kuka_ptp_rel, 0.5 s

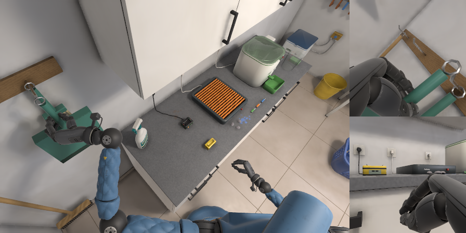R joints 7 25 -39 95 -142 -2 -158, 470 -44 173, 34 74 -58, 85 1 52, 0, tips 16 40 123, 24 51 124, 6 50 124, -13 51 121. L joints -1 97 42 88 12 -88 141, 398 795 832, 71 70 -9, 70 -71 -4, 15, tips 17 -28 124, 25 -60 126, 6 -60 125, -14 -59 120. Torso joints 347. Camera 74 376 1405, 53 0 -85, 3 -100 3

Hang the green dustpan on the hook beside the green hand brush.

L: PTP_REL {A1 -4.73, A2 3.70, A3 -1.98, A4 -6.67, A5 -0.55, A6 4.32, A7 6.92}
L: GRIP(0.4)
